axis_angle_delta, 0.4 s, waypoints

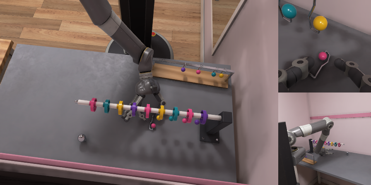R 703 -83 843, 87 -4 -50, 5 -99 15, 38, tips 0 -32 176, 30 124 157, 0 29 178, -30 125 157. Base. Camera 957 -191 1784, -37 7 -92, 20 98 0

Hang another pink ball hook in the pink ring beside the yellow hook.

position: 0.8 2.3 -0.1; rotation: 0.88 -0.02 -0.47 0.7; gripper: 3.8; thumb: 0.0 0.1 0.0; index: 0.0 0.1 0.0; middle: 0.0 0.0 0.0; ring: 0.0 0.0 0.0
base: 0.0 0.0 0.0
